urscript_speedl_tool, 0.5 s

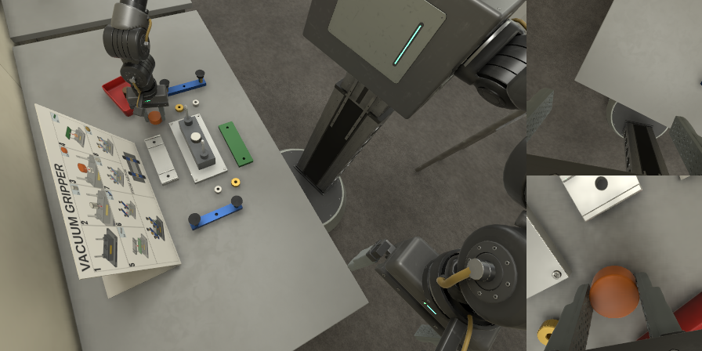R -259 809 590, 0 100 -1, -98 0 -21, 40. L 226 406 24, 0 100 0, -68 0 73, 110. Base. Camera 840, 11 89 44, 99 -12 0

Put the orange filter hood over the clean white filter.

speedl(in_tool([0.184, -0.068, -0.103, 0.00, -0.01, 0.00]), a=5) # right
rq_move(179) # right
speedl(in_tool([0.000, 0.000, 0.000, 0.00, 0.00, 0.00]), a=5) # left
rq_move(0) # left
set_base([0.000, 0.000, 0.000])
